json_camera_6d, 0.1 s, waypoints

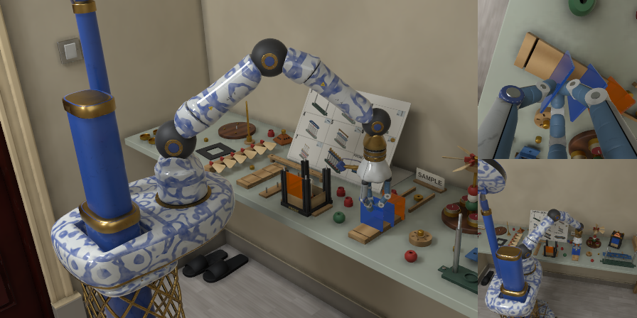R 374 131 1574, 6 90 42, 75 -32 57, 0, tips 0 -9 146, 5 4 146, -5 4 146. Base. Camera 891, -8 -90 -42
{"arm": {"position": [0.374, 0.131, 1.574], "rotation": [-0.654, -0.281, 0.702, 0.754, -0.320, 0.574], "gripper": 0.000, "thumb": [0.000, -0.009, 0.146], "index": [0.005, 0.004, 0.146], "middle": [-0.005, 0.004, 0.146]}, "base": [0.000, 0.000, 0.000]}

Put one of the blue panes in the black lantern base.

{"arm": {"position": [0.374, 0.121, 1.570], "rotation": [-0.654, -0.276, 0.704, 0.753, -0.325, 0.572], "gripper": 0.021, "thumb": [0.000, 0.011, 0.134], "index": [-0.021, -0.012, 0.125], "middle": [0.018, -0.010, 0.126]}, "base": [0.000, -0.001, 0.000]}
